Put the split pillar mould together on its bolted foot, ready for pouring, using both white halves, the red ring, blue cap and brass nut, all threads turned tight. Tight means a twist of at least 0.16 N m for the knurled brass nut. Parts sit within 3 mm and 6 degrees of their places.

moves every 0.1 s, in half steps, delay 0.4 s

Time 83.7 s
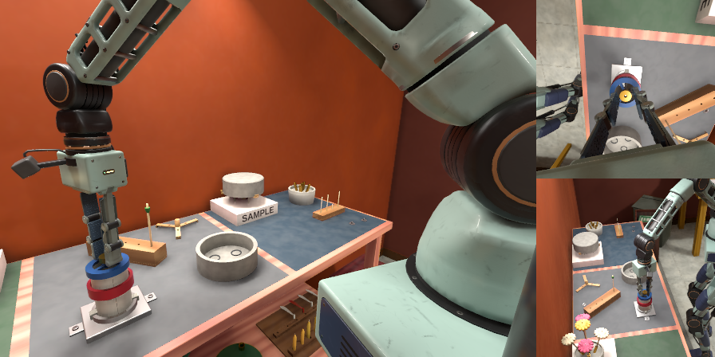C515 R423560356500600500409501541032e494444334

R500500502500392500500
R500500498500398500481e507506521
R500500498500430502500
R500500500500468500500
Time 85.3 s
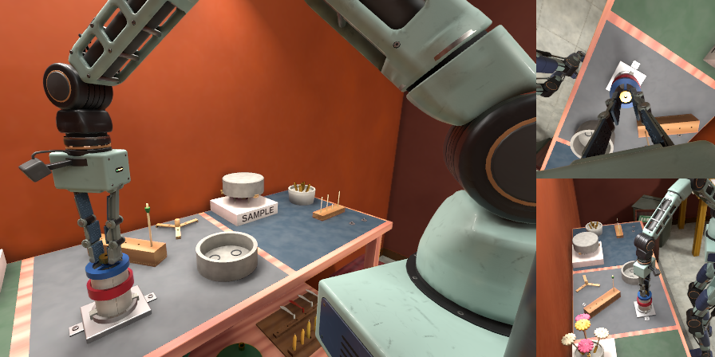C515 R423560356500600499402500518022e495444338

R502500502499608496500
R502500502497606497500e483508469
R502500502497606497500
R502500500497604497500
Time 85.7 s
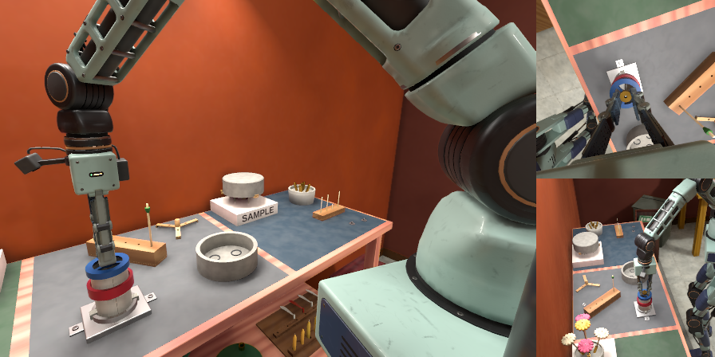C515 R423560356499600500446500584022e494443331

R504500499498606498500
R504500499498606498500
R502500500498606498500
R502500500498606498500
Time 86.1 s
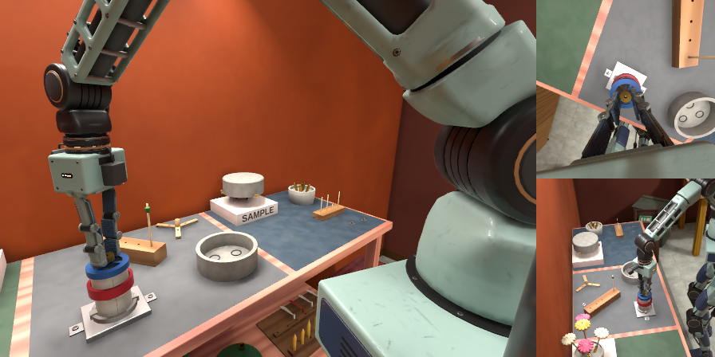C515 R423560356500600500524500597022e491444324

R502500500498606498500e487512468
R502500500500604498500
R502500498500606498500
R502500498500606498500
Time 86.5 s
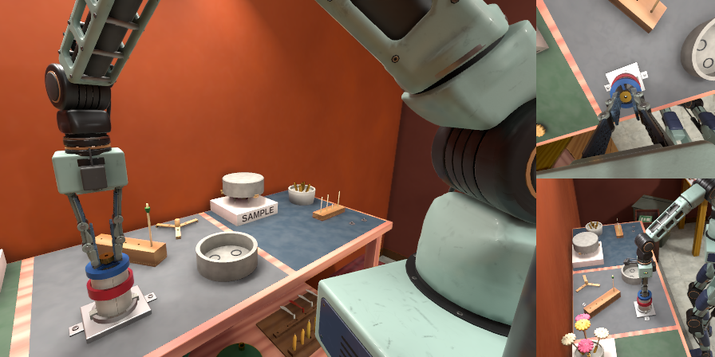C515 R423560356500600500587500550022e489446318

R502500498500606498500
R502500498500606498500
R500500498498606498500e483524469
R500500500497604497500
